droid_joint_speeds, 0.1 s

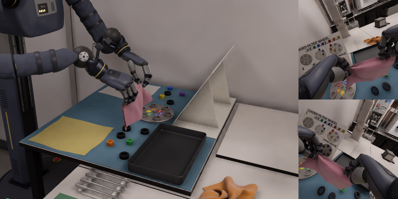R joints 41 46 -55 104 39 -46 49, 582 -141 175, 10 33 -94, 97 18 17, 0, tips 13 52 119, 22 47 123, 3 57 125, -13 48 122, -28 50 109. L joints 29 12 -49 105 -4 -79 67, 558 -6 174, 20 -26 -94, -97 -18 -16, 0, tips 16 -52 122, 21 -70 125, 4 -66 125, -12 -65 122, -28 -67 109. Torso joints 770. Base. Camera 1104 -1119 670, -37 83 -41, 91 42 2

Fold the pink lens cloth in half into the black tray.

[0.00, 0.02, 0.00, -0.02, 0.03, 0.03, -0.02, 1.00, 0.000, 0.000, 0.000, 0.000, 0.000, 0.000, 0.000, 0.000, 0.000, 0.000, 0.000, 0.000, 0.000, 0.000, 0.000, 0.01, -0.03, -0.01, -0.03, -0.01, -0.01, 0.00, 1.00, 0.000, 0.000, 0.000, 0.000, 0.000, 0.000, 0.000, 0.000, 0.000, 0.000, 0.000, 0.000, 0.000, 0.000, 0.000, 0.000, 0.067, 0.000, 0.15]
